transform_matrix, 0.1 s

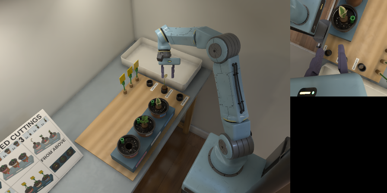R 485 -118 1003, -36 58 -73, 86 52 -1, 37. Base. Camera 114 556 1797, 37 -50 -78, -83 -55 -4
matrix: -0.372 0.857 -0.357 0.485 0.633 0.515 0.578 -0.118 0.679 -0.011 -0.734 1.003; gripper: 0.037
base: 0.000 0.000 0.000

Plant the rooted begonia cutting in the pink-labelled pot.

matrix: -0.194 0.964 -0.184 0.484 0.713 0.267 0.648 -0.151 0.674 -0.006 -0.739 0.996
